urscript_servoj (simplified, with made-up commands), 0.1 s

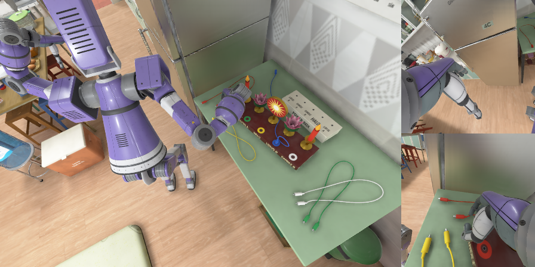R joints -36 27 70 112 104 -74 -39, 146 -473 49, -2 33 -94, 100 5 -1, 12, tips 17 28 106, 17 67 108, 6 44 74, -10 40 66. L joints 127 67 -22 130 124 -111 42, 267 217 429, 0 0 -100, -82 57 0, 96, tips 15 12 123, 21 -106 124, 4 -106 125, -13 -107 122. Torso joints 395. Base. Camera -556 -434 924, 51 11 -85, -8 -98 -17
right: servoj([-0.6302, 0.4671, 1.2216, 1.9497, 1.8156, -1.2961, -0.6820])
right: rq_move(222)
right: set_thumb([0.017, 0.028, 0.106])
right: set_index([0.017, 0.067, 0.108])
right: set_middle([0.006, 0.044, 0.074])
right: set_ring([-0.010, 0.040, 0.066])
left: servoj([2.2112, 1.1699, -0.3884, 2.2696, 2.1596, -1.9335, 0.7335])
left: rq_move(0)
left: set_thumb([0.015, 0.012, 0.123])
left: set_index([0.021, -0.106, 0.124])
left: set_middle([0.004, -0.106, 0.125])
left: set_ring([-0.013, -0.107, 0.122])
set_torso([0.395])
set_base([0.000, 0.000, 0.0000])

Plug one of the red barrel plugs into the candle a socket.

right: servoj([-0.5866, 0.5244, 1.1496, 1.9002, 1.8418, -1.3220, -0.7147])
right: rq_move(221)
right: set_index([0.017, 0.067, 0.107])
right: set_middle([0.006, 0.044, 0.075])
set_base([0.000, 0.000, 0.0002])
